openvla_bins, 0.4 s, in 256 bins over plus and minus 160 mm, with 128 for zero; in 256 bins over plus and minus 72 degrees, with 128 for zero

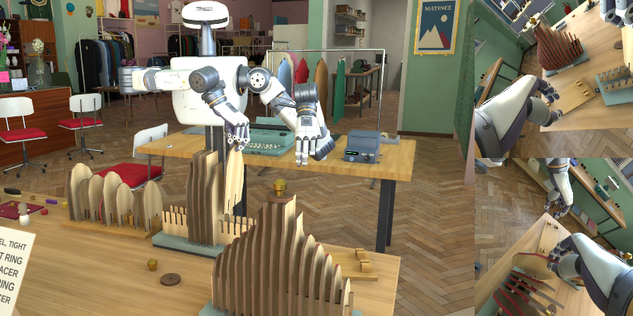R -7 -37 1294, -6 95 31, 95 16 -28, 2, tips 15 41 124, 22 59 126, 4 57 125, -10 40 67, -22 39 60. L 198 8 1304, 1 97 26, 10 -26 96, 23, tips 15 -28 124, 23 -66 126, 6 -66 125, -10 -40 66, -21 -39 59. Base. Camera 637, -1 -97 -26

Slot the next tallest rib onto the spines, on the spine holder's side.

116 138 113 128 128 129 0 128 128 128 128 128 128 128 128 128 128 128 128 128 128 128 128 128 128 128 128 128 61 128 128 128 128 128 128 128 128 128 128 128 128 128 128 128 128 128 128
